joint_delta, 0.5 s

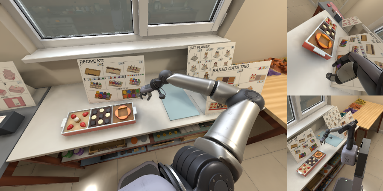R joints 125 77 52 113 -69 -49 -27, 459 -207 99, 0 0 -100, 60 80 1, 13, tips 13 21 104, 12 57 105, 6 36 61, -9 33 55. Torso joints 658. Base. Head -26 49. Camera 120 -36 568, 59 -28 -76, -43 -90 0

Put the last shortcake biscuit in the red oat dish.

R532548472399415495625499t500501500i500500500m500500500r500500501 B500500500
